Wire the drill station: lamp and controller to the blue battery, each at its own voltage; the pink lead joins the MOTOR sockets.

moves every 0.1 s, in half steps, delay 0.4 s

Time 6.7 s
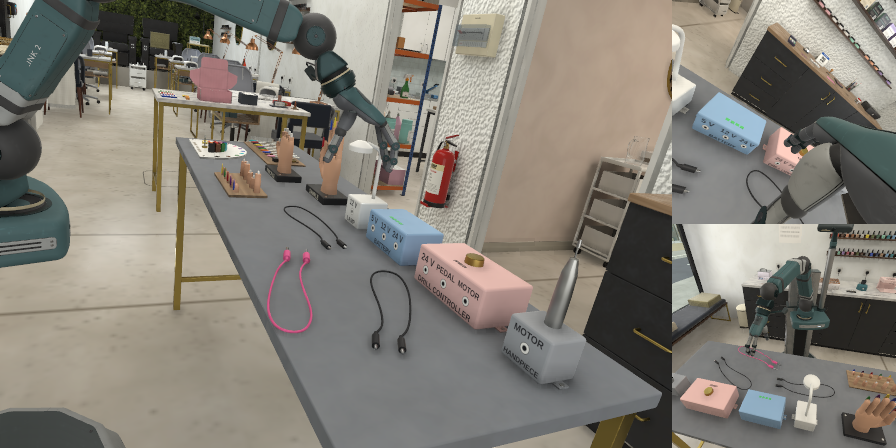C518 R520540484500600500599500512096t515488623i521606624m504606625e404476465

hold
Rm500498500
Ri498500500m500481499
Ri496500500m500456485
Ri495500500m501445462
Rm502458456
Ri498500500m502481468
Rm501495486
Rm501499493
Rm500500495
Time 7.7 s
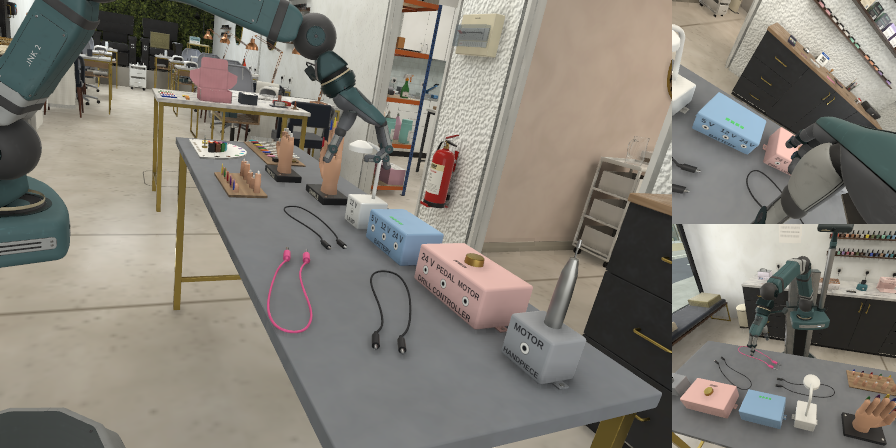C518 R520540484500600500599500512077t515488623i517605624m505553600e404476465

Rm500500497 B505500494
B518500479
R502502500 B535499461
B546498448
R504502500 B547498447
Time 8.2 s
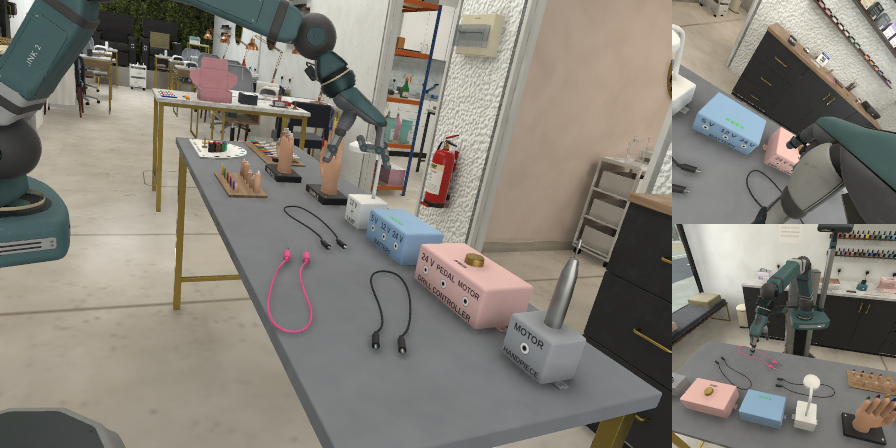C518 R520540484500600500599500512072t515488623i516605624m506543575e404476465

B538498457
R498498498 B522499475
hold
R496498500
hold
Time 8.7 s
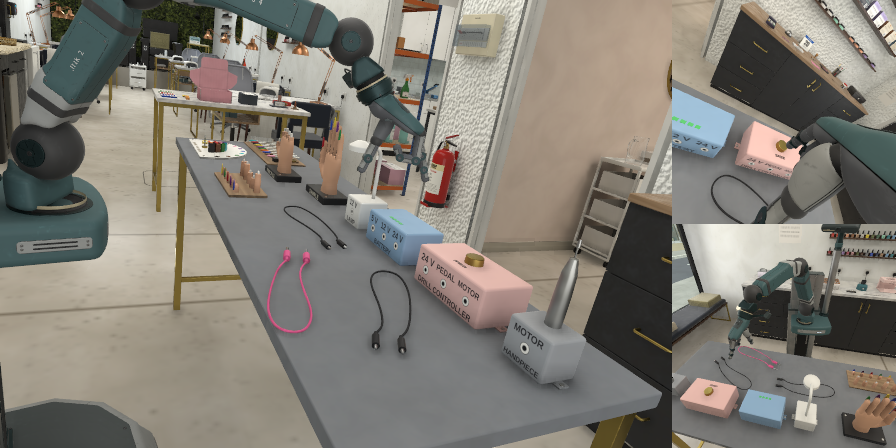C518 R538540470500600500600500497072t515488623i516605624m506543574e419476469

hold
hold
hold
R495532462496502500500t500507502i499494502
R490564425492504499500t500512501i499489501
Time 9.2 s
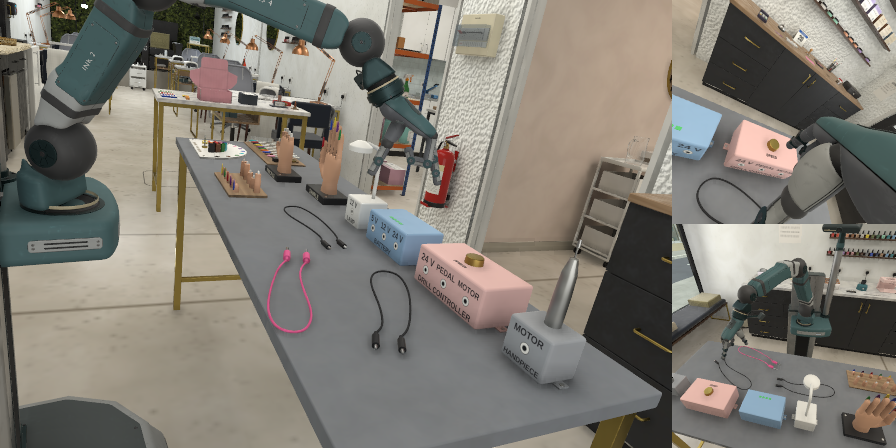C518 R541540468500600500600500494072t515488623i516605624m506543574e424476470

R486582403490504499500t500511501i500488501
R486580401490504499500t500511499i500489497
R486580401488504501500t500509494i500489489
R486580401490504501500t500511488i501487483
R486580401490504501500t500511484i501489486
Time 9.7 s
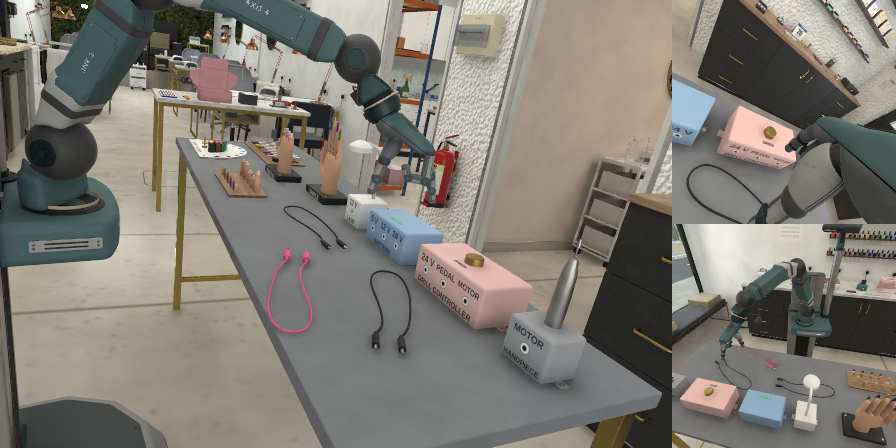C518 R539548458500600497600499493059t515496625i515596626m506543574e424476468

R486580399488504501500t500510487i501490492
R486580399488504501500t501513493i501490498
R486580401488504501500t501510497i501494499
R487574409490502503500t501508499i500495500
R488564421492502503500t500500499i500498499
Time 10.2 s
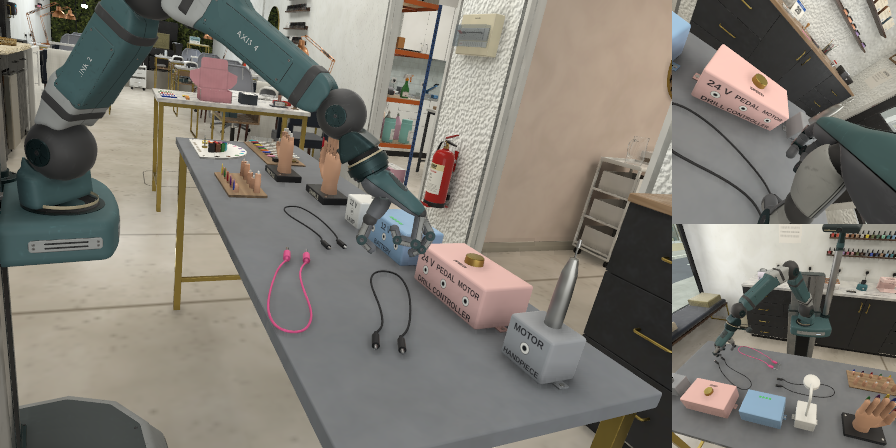C518 R536569433499599488599499489032t516514611i516577609m506543574e429479461

R492538450494502500500t500505497i501491496m500500497
R496514478t500501500i500498500m500500499
Rt501502500m500500501
Rt501502500i500498500m500500501
R498502504t501503501i500498501m500500501
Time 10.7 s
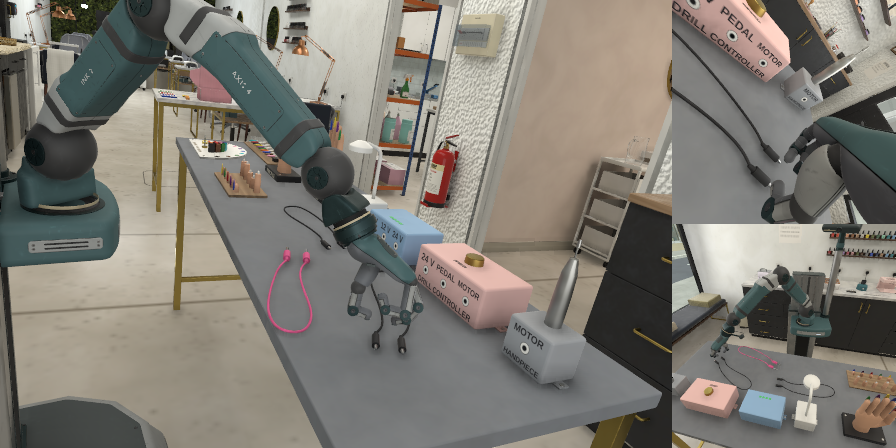C518 R533587411497598480599500487016t517525606i517568607m506543574e436487451

R500514520500496500500t500503499i500496499m500500499
R499526536500494500500t501510497i502491497m500500497
R499534536500494500500t500502499i500498499m500501500
R496532526t500499502i499503502m500500502
R495524514500498500500t500496502m500500502
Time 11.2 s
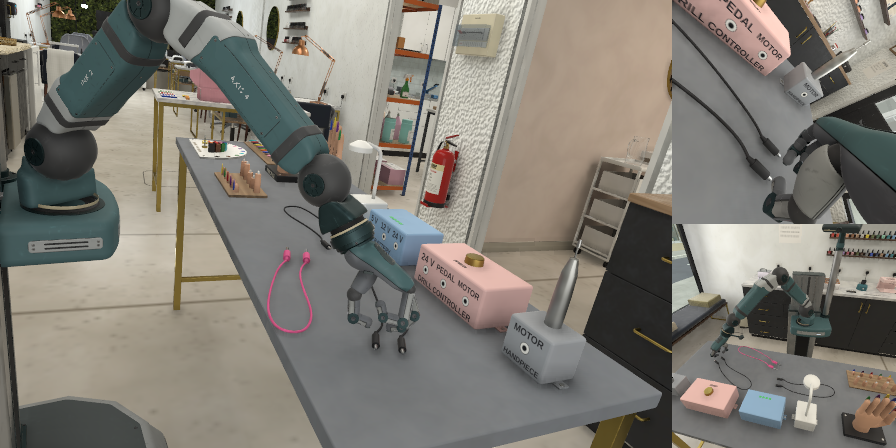C518 R532588410497598479599500487009t518529606i518563607m506543574e436488450

R492518507
R494510500t500499500i500501500
hold
hold
hold
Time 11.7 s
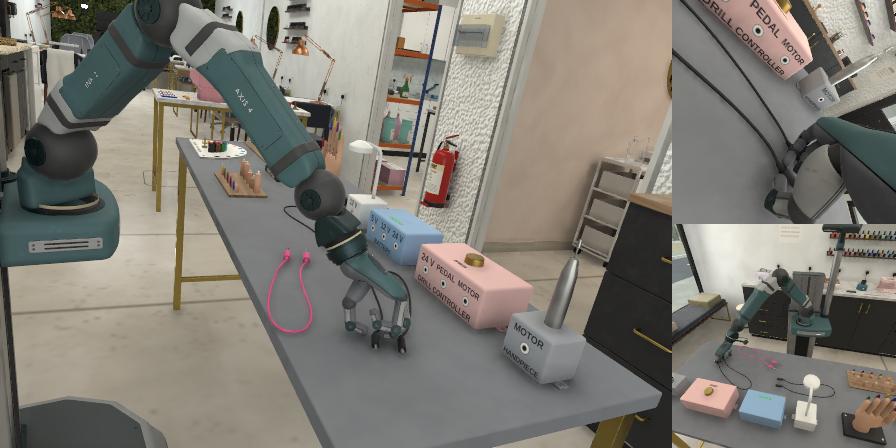C518 R531596417498598479600500491007t518531606i518563608m506543574e438489451

hold
hold
Ri500500501
hold
hold
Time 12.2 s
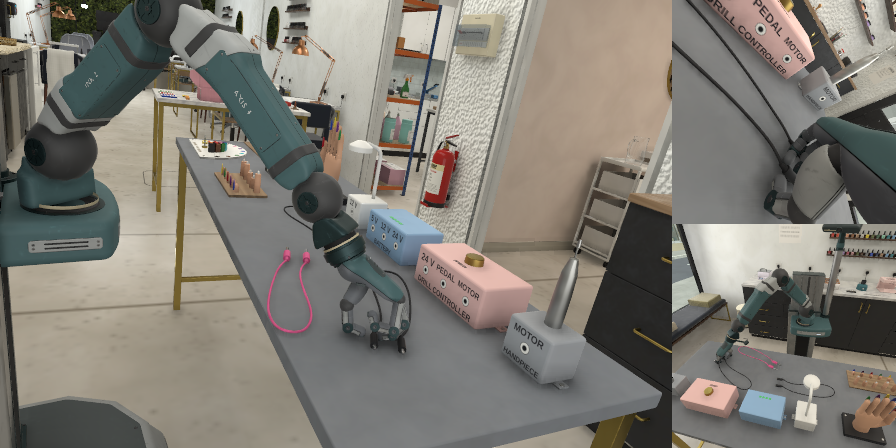C518 R531596417498598479600500491008t518531606i518564607m506543574e439489451

hold
Rt500505500i500495500
hold
hold
Ri501496500
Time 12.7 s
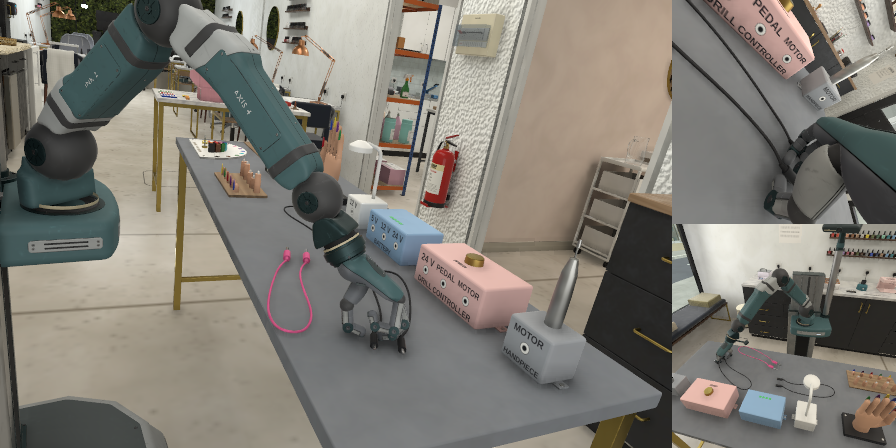C518 R531596417498598479600500491008t518531606i518564608m506543574e439489451

Ri501496500
Rt500498500i500498500
Rt500501499i500498499
Rt501506497i501494497m500500497
Rt501509495i502491496
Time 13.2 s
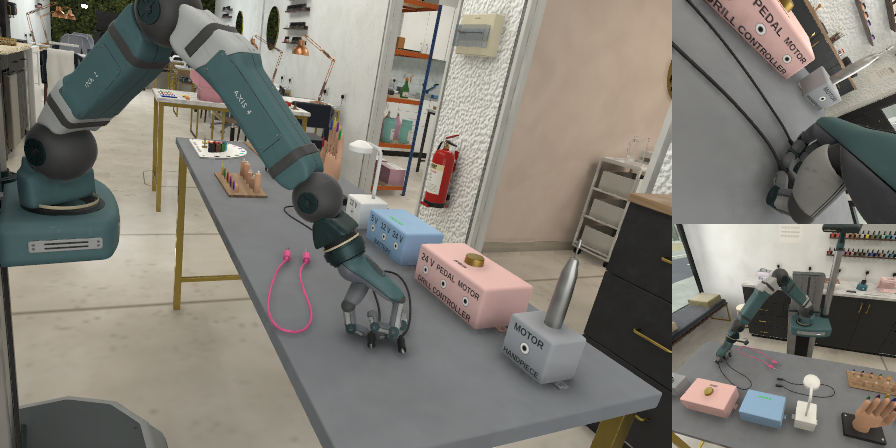C518 R531596417498598479600500491000t518535606i519558607m506543574e439489451

Rt500506497i501494497m500500497
R500494500t501506498i501494498m500500497
R500478500t501506497i501494497m500500497
R500458504500498502500t501505498i501494498m500500497
R501440512498492504500t500503499i500497499m500500497
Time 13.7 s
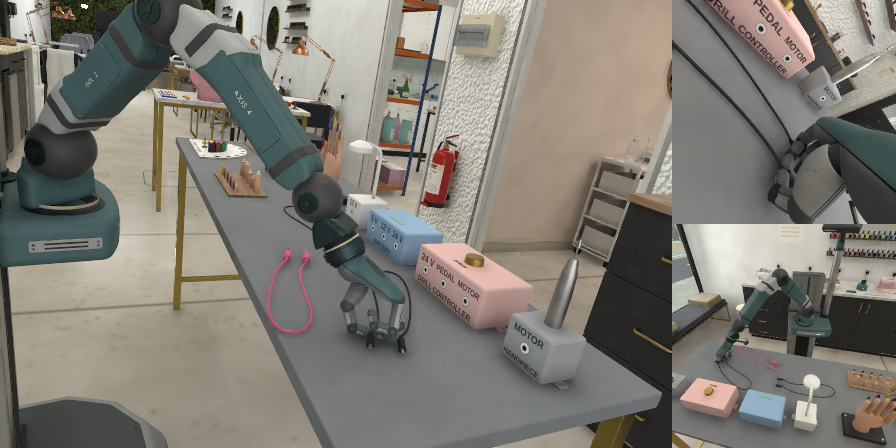C518 R531596417498598479600500491000t518538604i520554606m506543571e439489451

R502434524492484507500m500500497
R501440540489474511500i500496498m500500497
R500450556485464515500m500500497
R501456568483456517500
R502458576481450518500
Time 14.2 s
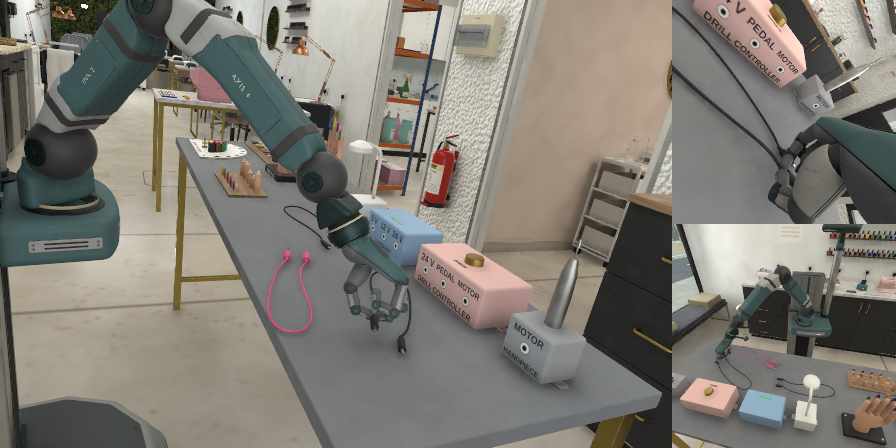C518 R531587418497597478600502494000t518538605i519554607m506544567e436486453

R500462580479448518500t501504498m500501499
R498470582479446520500t501505498i501495497
R498480580481444519500i501495498m500501499
R498492580481444518500i501495497
R496504581481444516500i501495498
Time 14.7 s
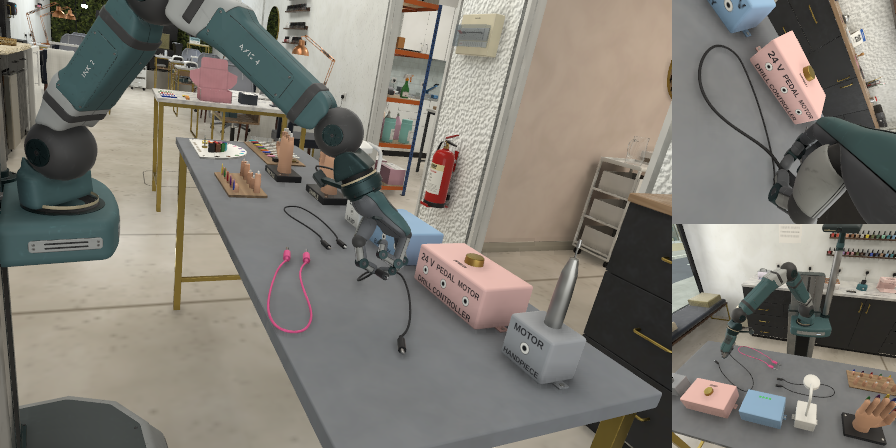C518 R531575433495592462594517528000t518538605i519554607m507544564e431481460

R494510581483444515500t500504499
R494514579483444515500
R494516579483444513500
R492518577483442513500
R492518577485444513500
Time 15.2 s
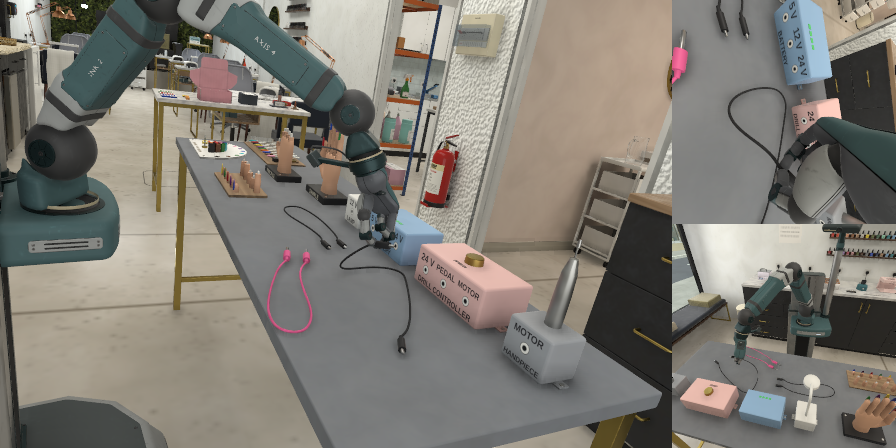C518 R531572452505584446566538565000t518538606i519554608m506545562e431480467

R492518577485442513500
R494518575485444511500t501506497i501494497
R493518571487446511500t501507497i501493496
R495522567489450511500t501508496
R499526558491456509500t501509496i501492495
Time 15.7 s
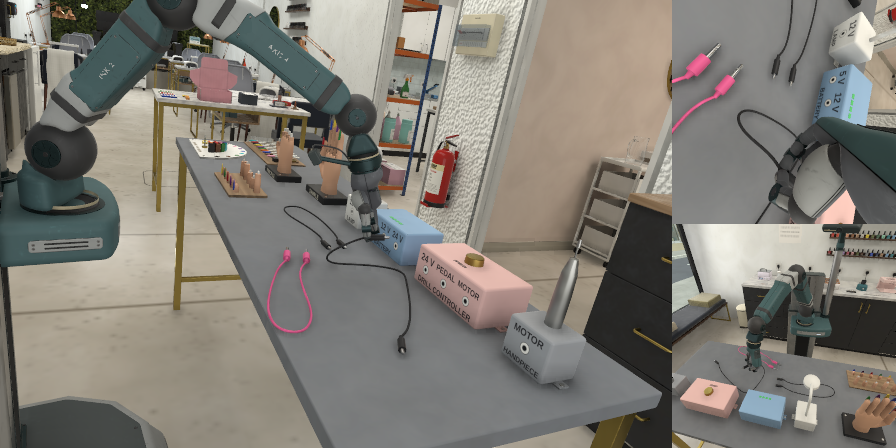C518 R530575471524577441523554581000t518538606i519554608m506545562e434482474

R504536546492466507500t501510495i502491494
R510548531496480504500i502490494
R511548517
R509528507500498500500t501507497i501492496
Rt501505498i499494497
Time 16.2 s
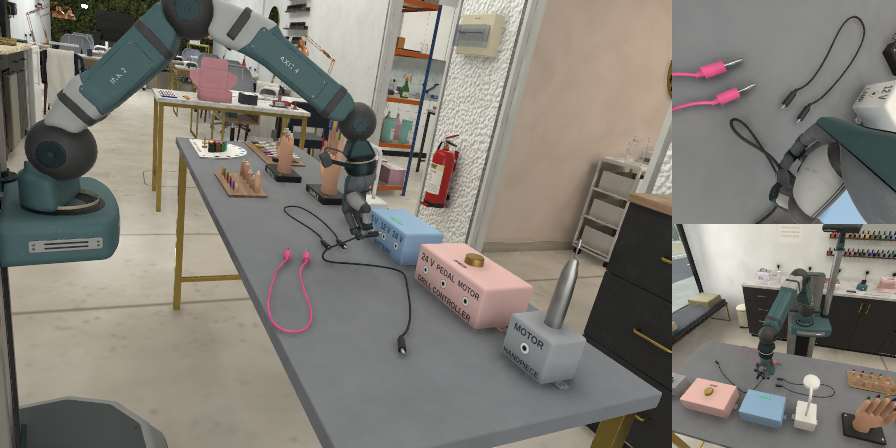C518 R530581488542574448482563576000t517539606i519554608m506545562e437485480

hold
Ri501495497
Rt501505498
R504500502502502498500
R517502507504506494500
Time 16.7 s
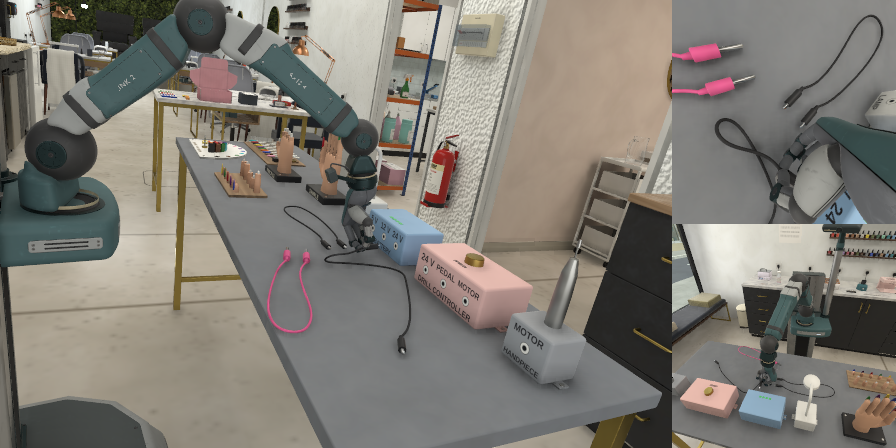C518 R532588491544574450476564573000t517539606i519554609m506545562e442490483

R527502510504510494500
R529502510504510494500
R525500508504506494500
R519500509
R517500507
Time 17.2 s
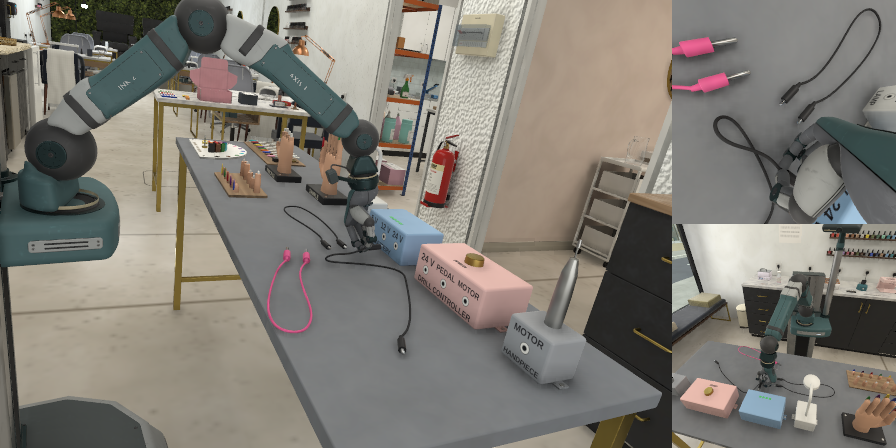C518 R534589492545574449480563575000t517539606i519554609m506545562e442490483

R512500505
R508500503
R506500504
R506498504
R507494508t501505497i500494496
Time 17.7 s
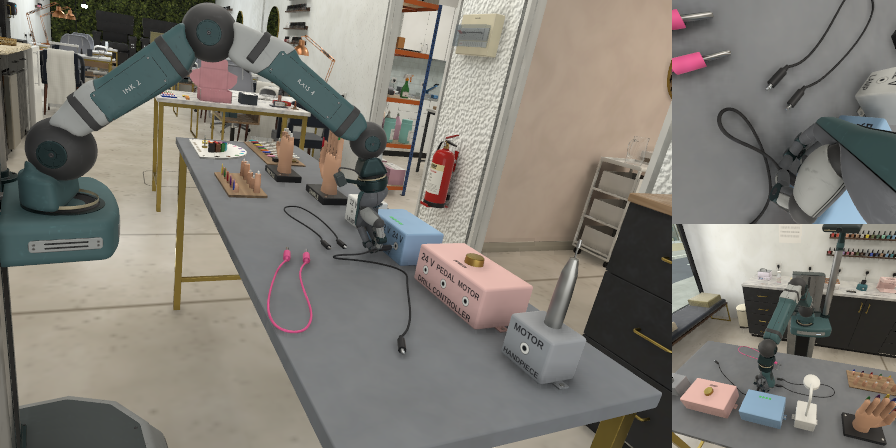C518 R540589494545573449485562577000t517539606i519554609m506545562e445493484

R507492508t501506497i501493496
R506494506t501508496i501492495
Ri502491495
Rt502510495i502490494
Rt502511494i502489493
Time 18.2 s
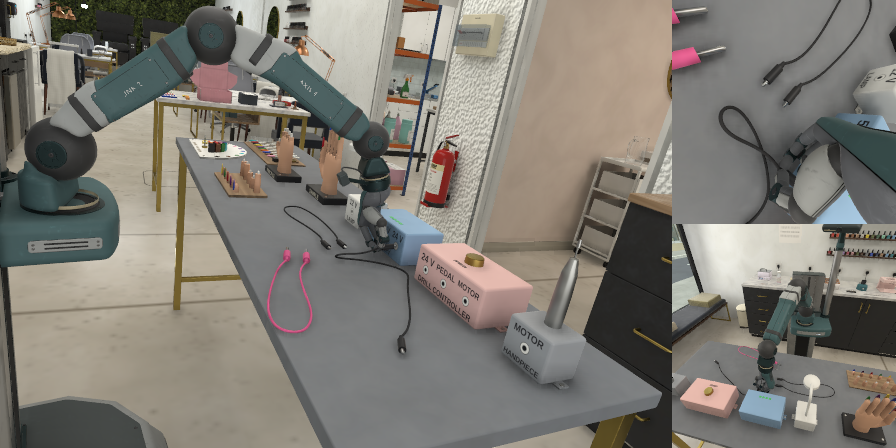C518 R541589495545574449484562577000t517538606i519554609m506545562e446494484

R506496502
R510496503
R514496505
R519496507
R521496508
R521498506
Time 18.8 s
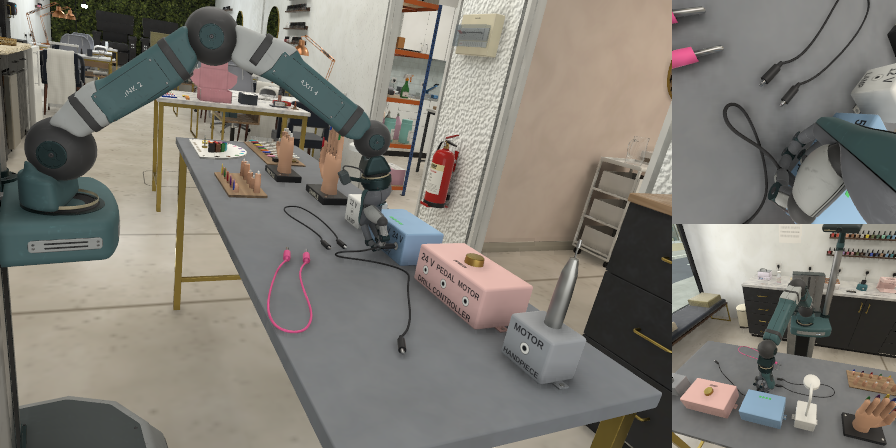C518 R541588495545574449484562577000t519538606i521554609m506545562e447494485

R521494506
hold
R517496507
R510496503
R502498500
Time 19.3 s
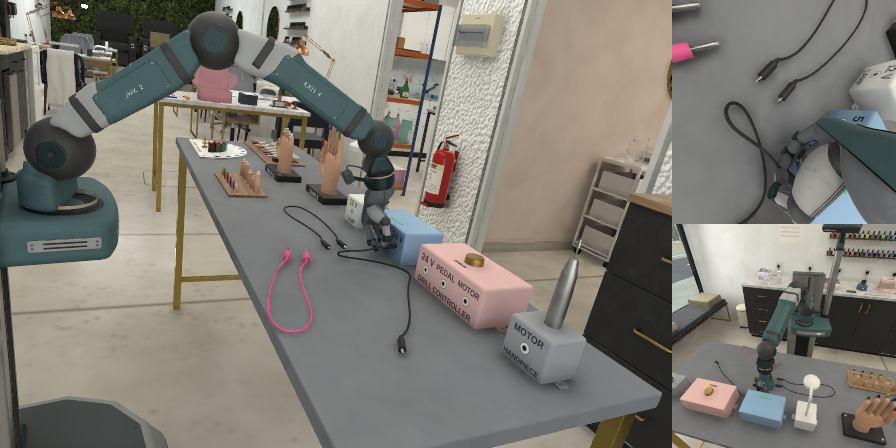C518 R543588496544574449484562577000t519539606i521554608m506545562e448496485

R494500500
R492500499500502500500
R492500499
hold
R496500498
hold
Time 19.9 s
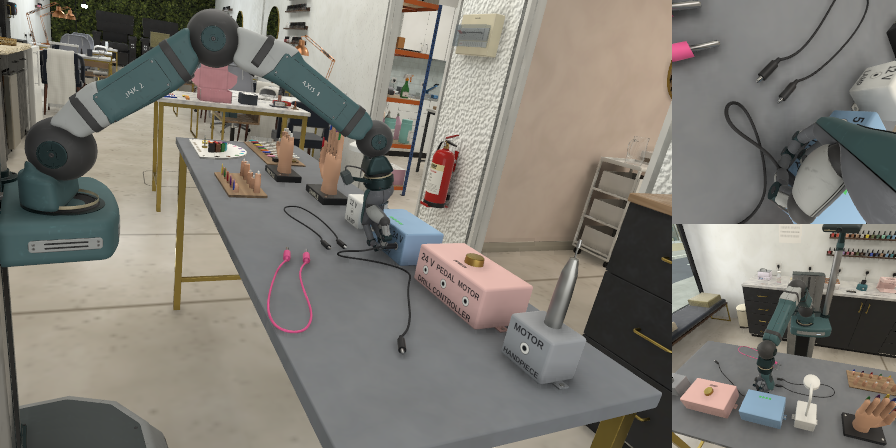C518 R543588496545573449485562577000t518538606i521554609m506545562e447495485

Rt501509495i500491494m500500501
R498500498t501502498i499498496m500499505
R500500500t501494500i498507499m500501507
Rt500489500i497512499m500499509
R490492503t500489501i497512500m500499507
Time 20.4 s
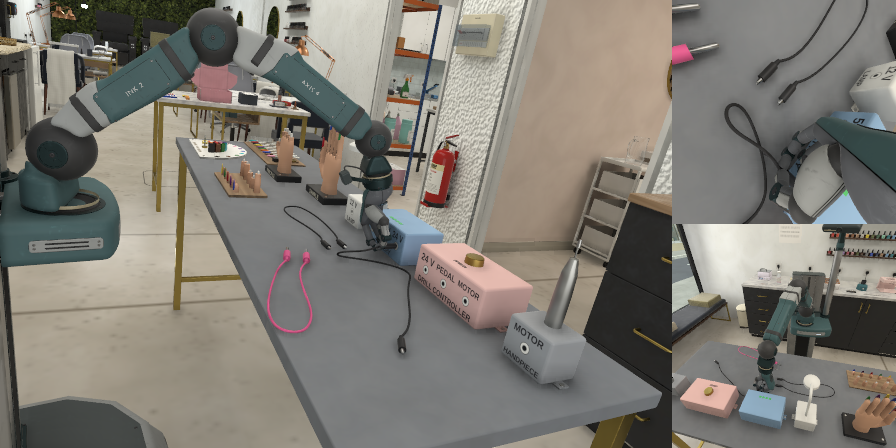C518 R542588496545574449485562577000t517539606i521553609m506545562e447495485

R472476504502502500500i499507500m500499505
R465466493504510498500t500498500
R473472468508524495500
R491484440510540493500
R506492421513550493500
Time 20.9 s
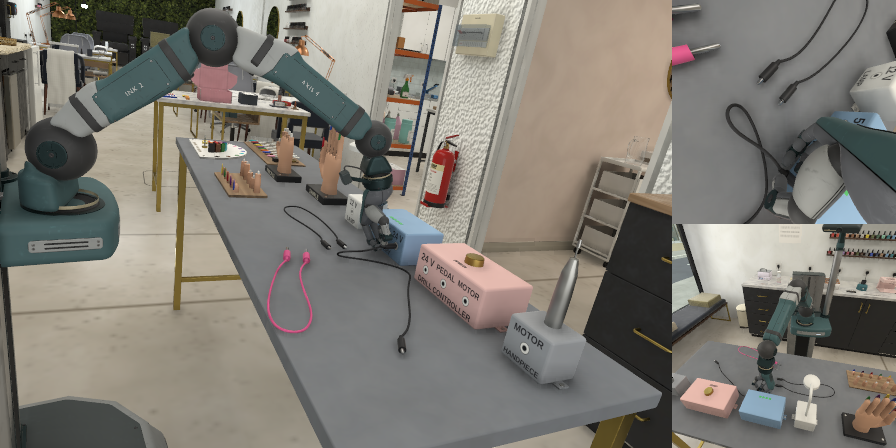C518 R542588496544574449485562577009t517530606i518564607m507543572e447494485

R511496411515558491500
R513498405517560491500
R512496401517562489500
R514494401517562489500
R512496399519562486500
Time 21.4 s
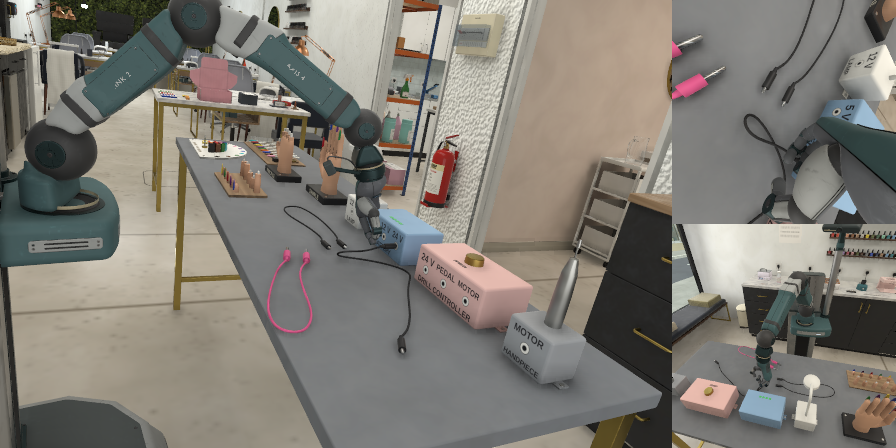C518 R537582486535576444508557582012t517528606i518566607m506543574e440488480

R512496397519560486500
R512496397519560484500
R512496397519560484500
R510496395521560484500
R510496393521558482500
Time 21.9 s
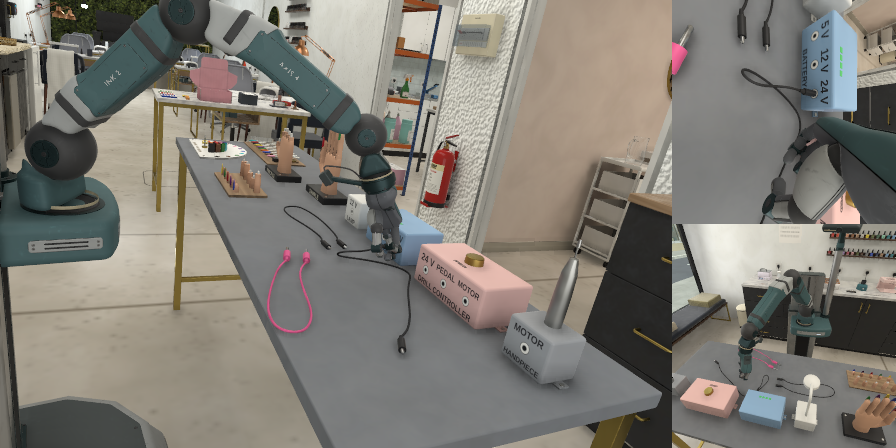C518 R539582461511582444556541572012t517528606i518566607m506543574e440487470

R510496393521558482500
R510496393521558480500
R508498399521554480500
R505500407519548482500
R504516425515538485500
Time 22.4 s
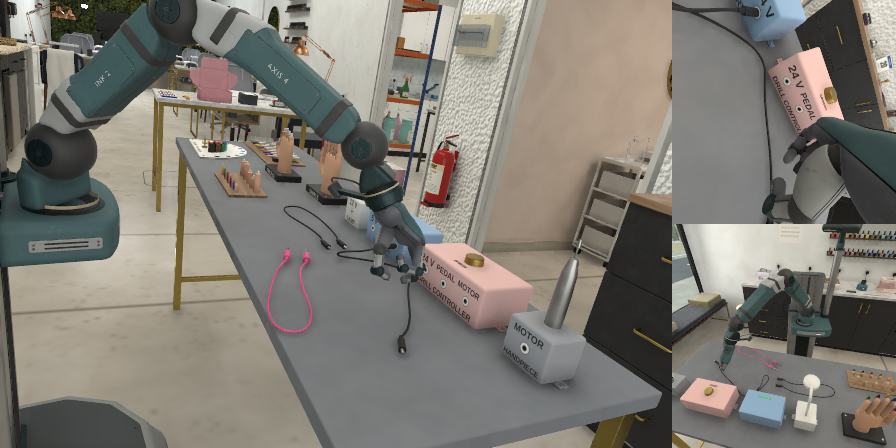C518 R541581436496591459591520537012t517528606i518566607m506543574e440488460

R504538446509526489500
R501546466506516494500
hold
R498508496
hold
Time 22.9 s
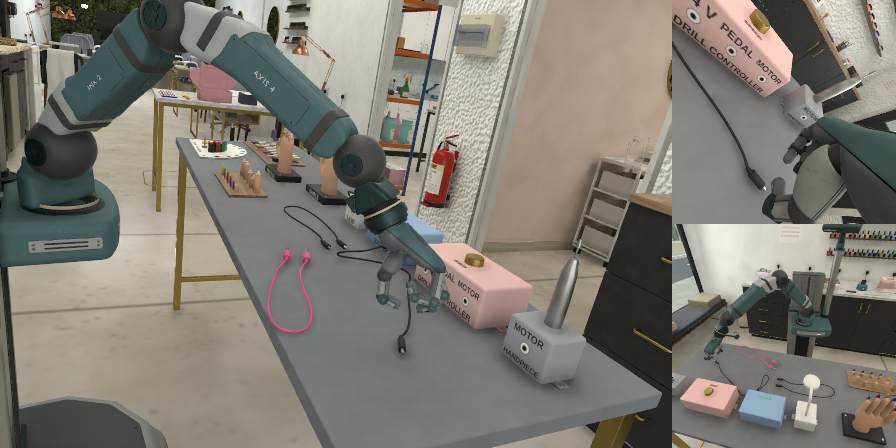C518 R542582413496597477600503495012t517528606i518566607m506543574e441491451

hold
R502514522498496500500t500501500i500499500
R501526542498492500500t500504499i500496499m500500498
R501534544498492500500t500502500i500499500m499500500
R502530528t500505498i500496498m500500498
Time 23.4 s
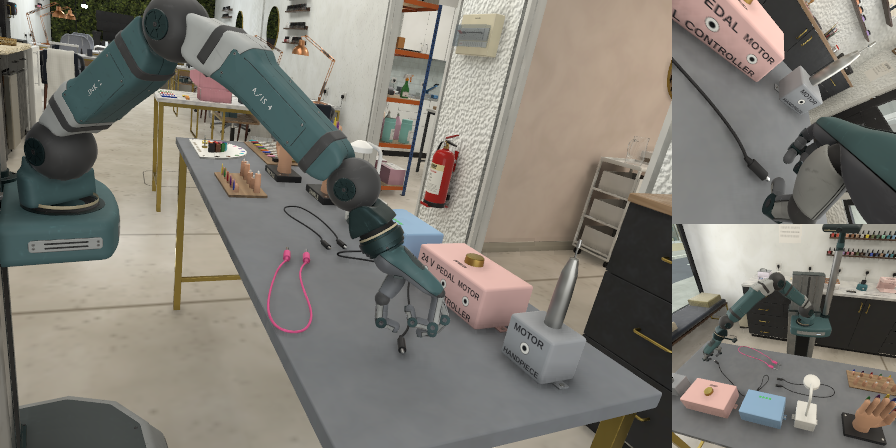C518 R543588409498598480599500488012t517528606i518566607m506543574e443494448

R501526514500498500500t500499500i500499500m500500501
R501520508t500503499i500496499m500500499
R500512504t500499501i500500501m500500501
Rt501504499i501496499m500500498
Rt500498501i500502501m500500501
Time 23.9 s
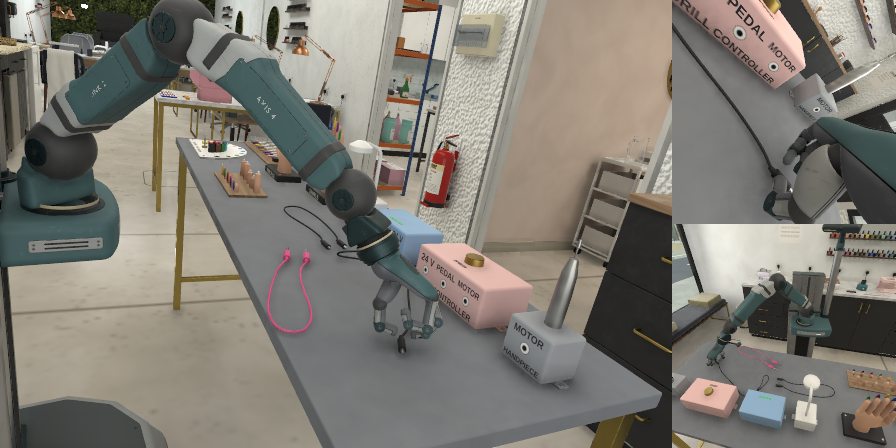C518 R543594416499598479600500493008t518530606i518564607m506543573e444495450

R500500500
Rt500503501i500497501
Rt500504501i500496501
Rt500504500
Rt500503500i500496501
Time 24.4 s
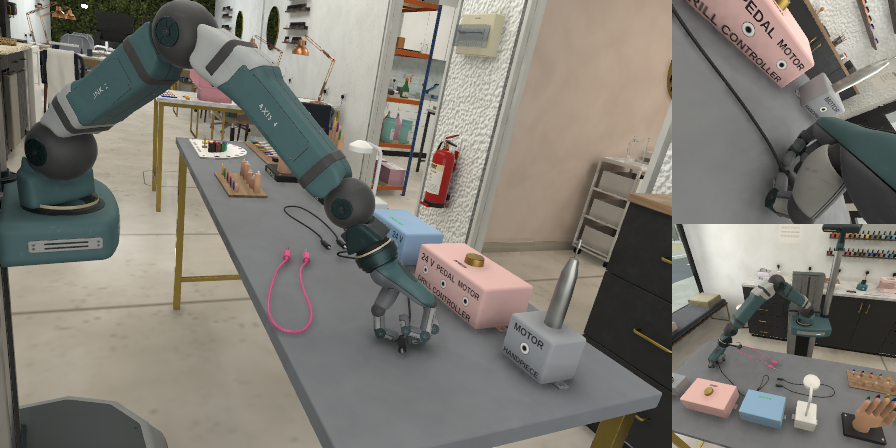C518 R543596417499598479600500493005t518532605i518562607m506543573e445496450

Ri501496501
Ri501495500
Rt500502500i501495500
Rt500500499i500499499
Rt500504497i500496497m500500498
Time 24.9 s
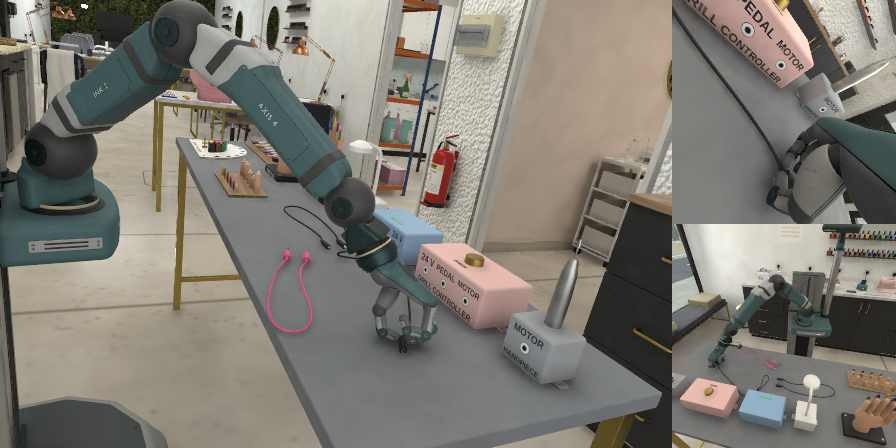C518 R543596417499598479600500493000t518536606i518557608m506543574e445495450

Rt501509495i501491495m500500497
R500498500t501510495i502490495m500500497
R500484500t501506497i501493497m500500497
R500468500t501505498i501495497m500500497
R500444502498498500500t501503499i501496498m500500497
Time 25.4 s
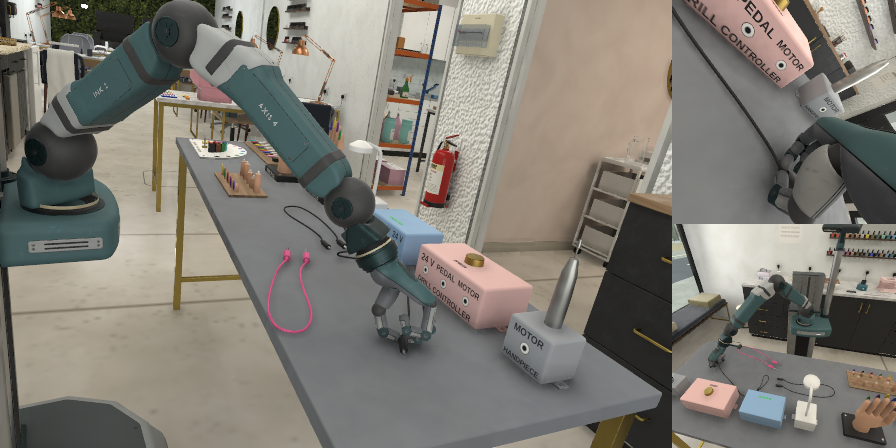C518 R543596417499598479600500493000t518537606i519554607m506543573e445495450

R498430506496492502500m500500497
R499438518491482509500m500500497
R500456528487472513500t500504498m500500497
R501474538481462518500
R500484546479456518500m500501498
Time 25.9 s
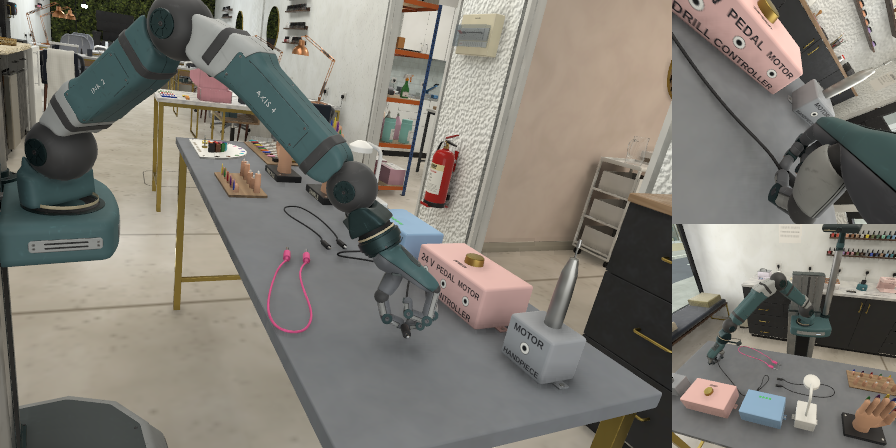C518 R543588417499598478600500494000t518537606i519554608m506543568e443493451

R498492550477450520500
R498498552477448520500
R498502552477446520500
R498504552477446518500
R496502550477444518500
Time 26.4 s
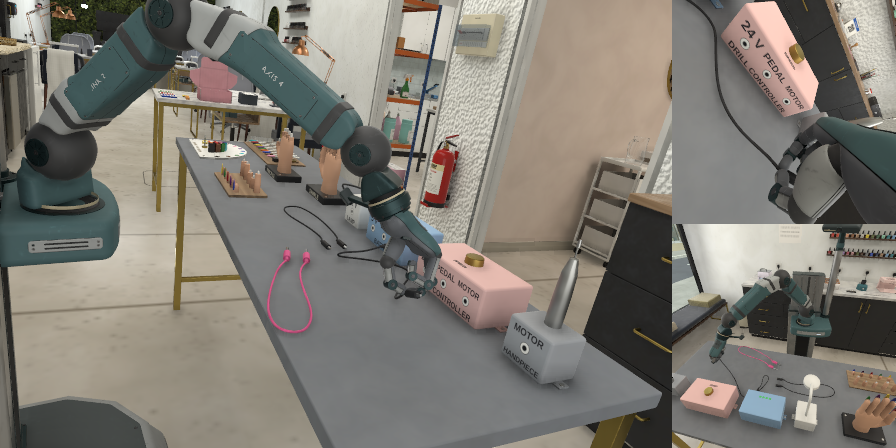C518 R543579425496593463596514523000t518538606i520554608m506544564e441489455

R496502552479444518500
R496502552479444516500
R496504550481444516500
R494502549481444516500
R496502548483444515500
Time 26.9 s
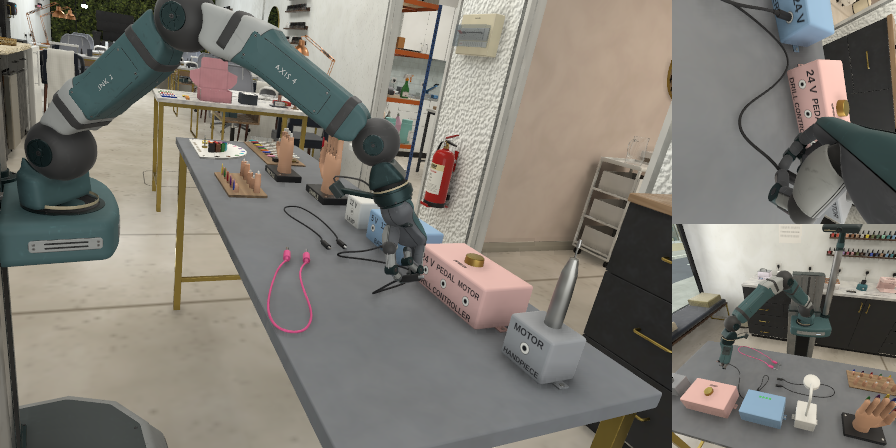C518 R543579437504583444571537560000t518538606i520554608m506544564e442490461

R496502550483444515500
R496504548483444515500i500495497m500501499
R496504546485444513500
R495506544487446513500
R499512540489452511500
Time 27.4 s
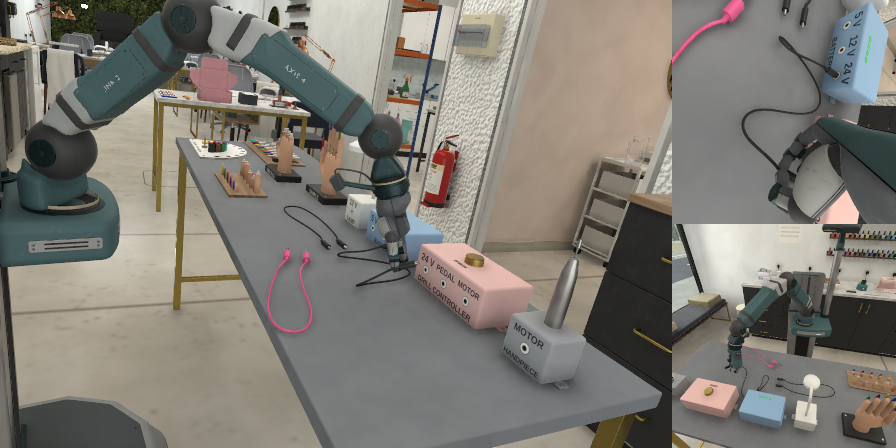C518 R542579449523575438529556578000t518538606i520554608m506544564e443490466

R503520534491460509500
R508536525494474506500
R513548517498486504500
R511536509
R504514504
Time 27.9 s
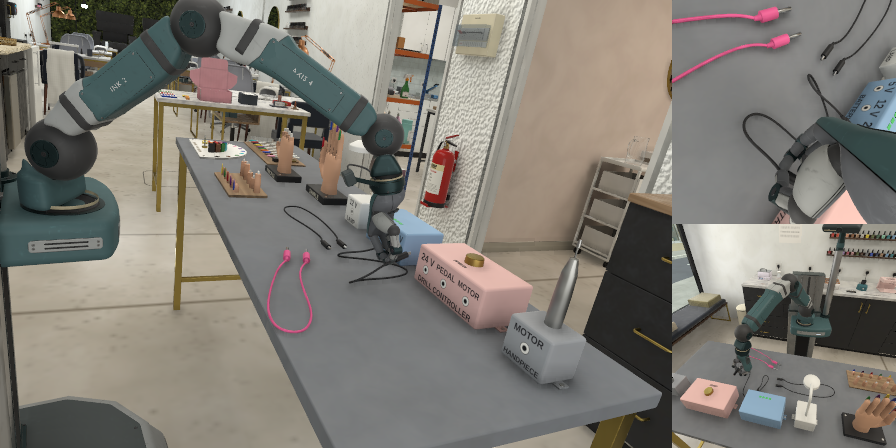C518 R543581461543571444486566574000t518538606i519553608m506545563e445491471

hold
R500500500
R502502500
R512502501502506504500
R520504502503512508500
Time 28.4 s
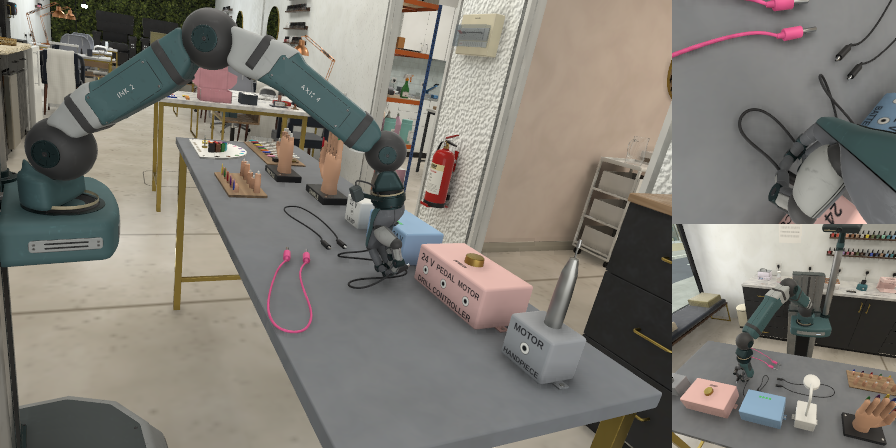C518 R545589464546571447478567571000t518538606i519553608m506545563e449496472

R526506502503514510500
R520506502503510508500
R512502501500506504500
hold
hold
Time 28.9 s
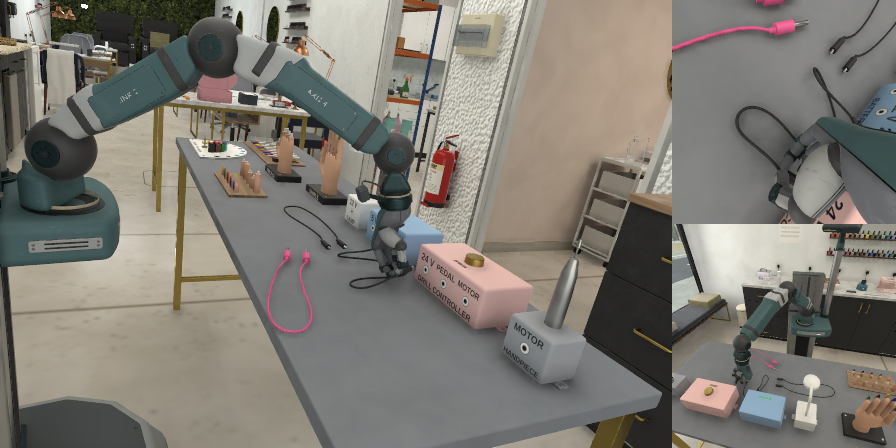C518 R547590464540573446479565573000t518538606i519553608m506545563e452499472

R498500500500500500500
hold
R500500500
R506500502
R516500505500500502500
R519502509500498502500
R515502507
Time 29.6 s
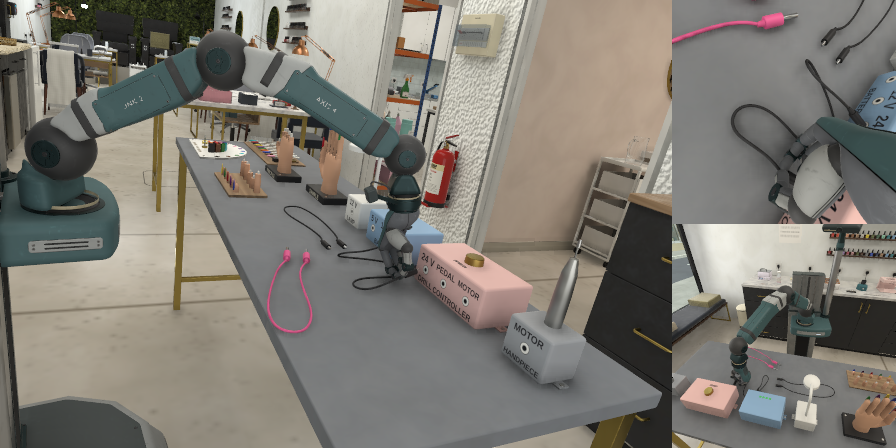C518 R549590464536575445480564574000t518538606i519553608m506545563e455504472

R508500503
R508498503
R506498504
R502496506
R500492506t500505498
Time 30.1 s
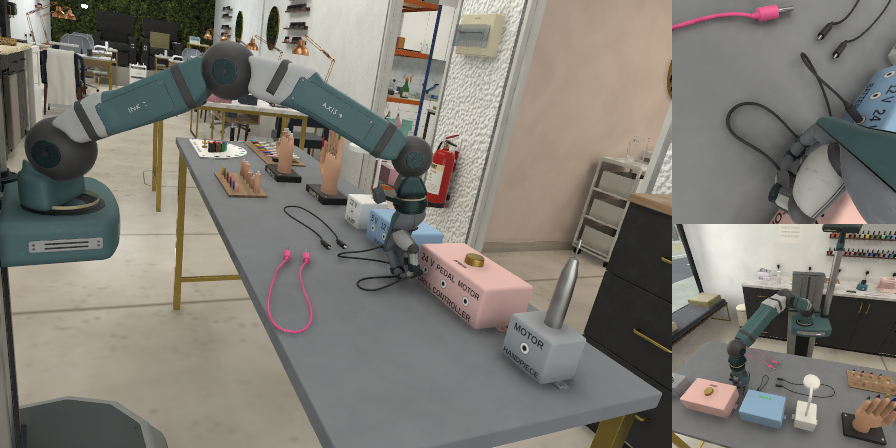C518 R552590466536575445479564574000t518538606i519553608m506545563e458507473

R501490508t500506497i501494496
R501490508t501507497i502493496
R503490508t501508496i502491495
R505492508t501509495i502491494
R509494507t500510495i500490494
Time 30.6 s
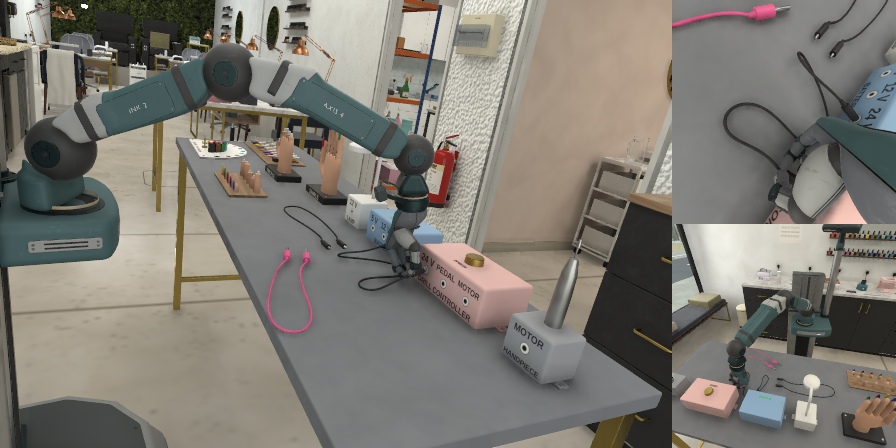C518 R553590466536575445479564574000t518538606i519553608m506545563e458508473

R513496509
R517498509
R519498509
R521496510
R517496509
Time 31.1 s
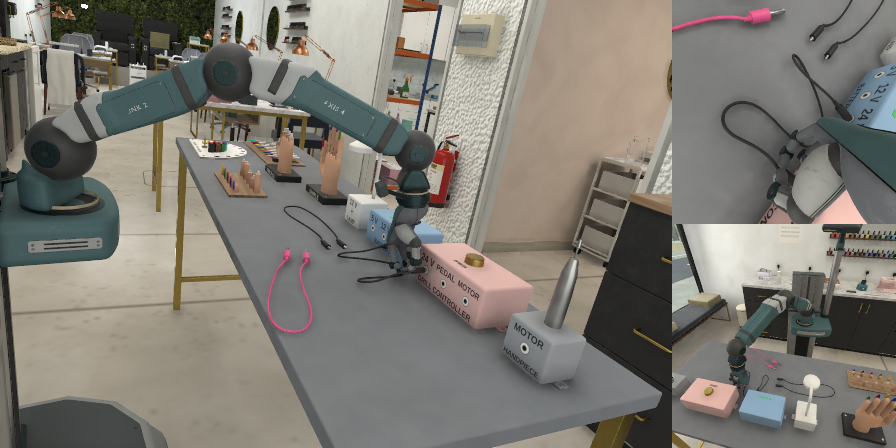C518 R553588467536575445479564574000t520538606i522553608m506545563e458508474

R517496509
R513498507
R504498504
R496500502
R490502499
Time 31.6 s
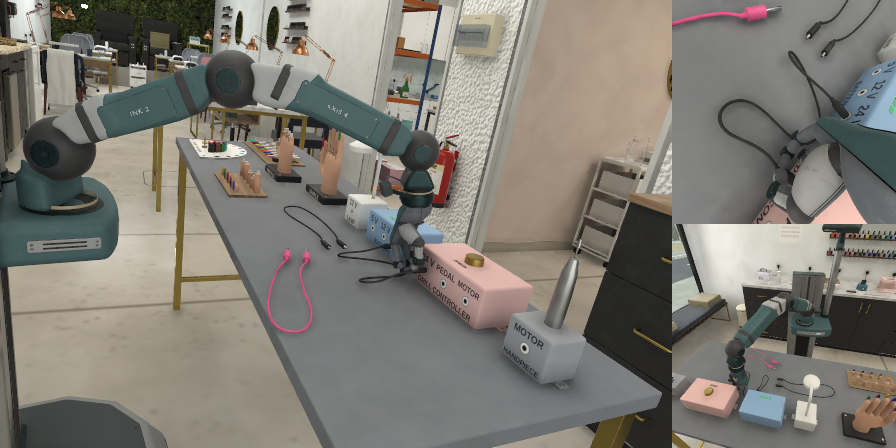C518 R555588468535576445478564574000t520538606i522553609m506545563e460511474

R488502497
R492502497
hold
hold
R496500498t501509495m500499501
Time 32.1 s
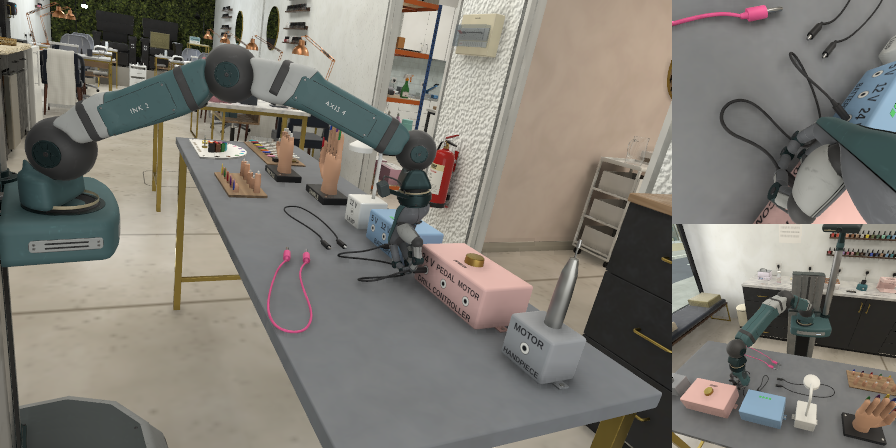C518 R554588468537575445479564574000t518538606i521553609m506545563e458508474

R498500498t501502498i499498497m500499505
Rt500493500i498508499m500500507
R494498502t500490501i498513499m500499509
R481484512t500489502i497514500m500499507
R466470521502502498500t500495500i498507500
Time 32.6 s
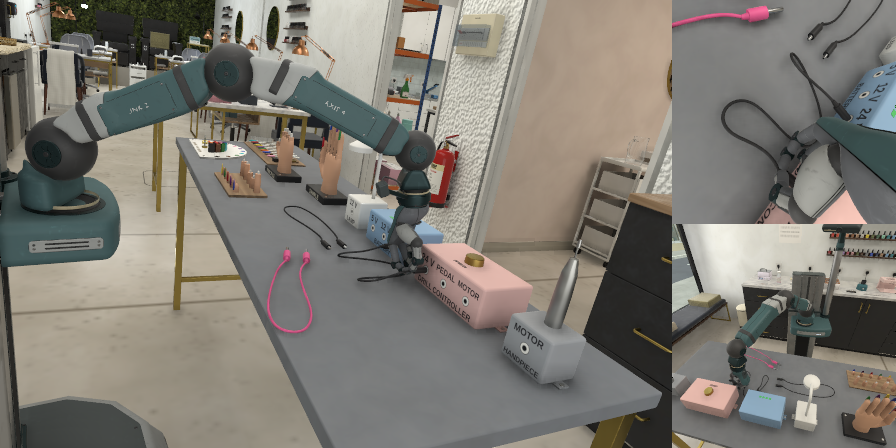C518 R554588468536575445479564574000t517538607i521553609m506545563e458508474

R454462530504514494500
R453466536507526489500
R455472542511538485500
R453476546515544481500
R451478546519548481500
